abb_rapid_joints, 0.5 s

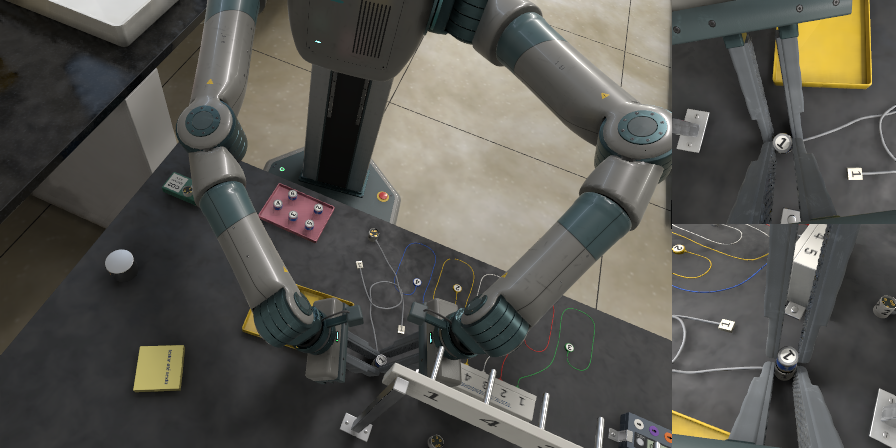R joints 77 -6 -82 38 -69 65 115, 722 214 17, -11 64 -76, 99 17 0, 21. L joints 103 38 -124 78 -53 54 122, 718 241 44, 6 -37 -93, -99 -15 0, 18. Torso joints 647. Base. Camera 981 108 874, -53 -3 -85, -24 96 12
T_ROB_R: MoveAbsJ [77.1,-6.1,-81.7,38.2,-69.4,65.2,114.8], vmax, fine, tool0;
T_ROB_R: g_MoveTo 20.6;
T_ROB_L: MoveAbsJ [103.5,38.2,-124.1,78.2,-53.3,53.9,122.4], vmax, fine, tool0;
T_ROB_L: g_MoveTo 18.3;
Set_torso [646.8];
Set_base [0.0,0.0,0.0];

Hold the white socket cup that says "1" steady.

T_ROB_R: MoveAbsJ [77.0,-6.4,-81.6,37.4,-69.3,65.4,114.3], vmax, fine, tool0;
T_ROB_R: g_MoveTo 0.0;
T_ROB_L: MoveAbsJ [101.8,37.8,-124.2,77.5,-53.6,52.8,121.9], vmax, fine, tool0;
T_ROB_L: g_MoveTo 0.0;
Set_base [-0.1,0.1,0.0];
